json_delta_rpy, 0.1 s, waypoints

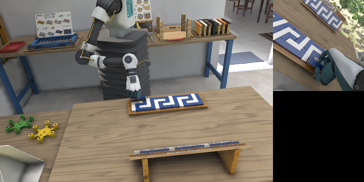R 287 -399 856, -1 9 -100, 52 -85 -8, 8, tips 18 30 107, 18 62 108, 7 45 63, -10 42 56, -22 41 51. Base. Camera 784 -1310 1536, -41 75 -52, 89 44 -8

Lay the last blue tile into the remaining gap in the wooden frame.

{"arm": {"position": {"x": 0.7, "y": -0.4, "z": -8.3}, "rotation": {"roll": -0.3, "pitch": 0.2, "yaw": -0.1}, "grip": 0.00, "thumb": {"thumb_x": 0.5, "thumb_y": 11.6, "thumb_z": -5.9}, "index": {"index_x": 2.2, "index_y": -11.9, "index_z": -6.5}, "middle": {"middle_x": 0.0, "middle_y": 0.0, "middle_z": -0.1}, "ring": {"ring_x": -0.2, "ring_y": 0.2, "ring_z": -0.2}, "little": {"little_x": 0.4, "little_y": 0.0, "little_z": -0.1}}, "base": {"forward": 0.0, "left": 0.2, "turn_left": 0.0}}
